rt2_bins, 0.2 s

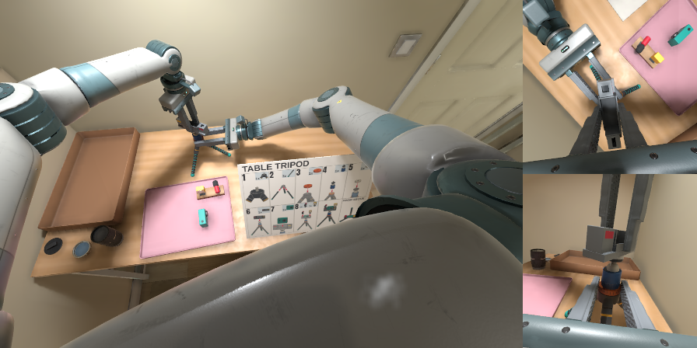R 713 -7 938, 32 94 -13, 95 -32 0, 40. L 713 -6 1021, 0 0 -100, -67 74 0, 32. Base. Camera 117 -27 1610, 44 -20 -87, -40 -92 0

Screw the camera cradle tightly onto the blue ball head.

0 128 128 128 128 128 128 194 128 128 128 128 128 128 205 128 128 128
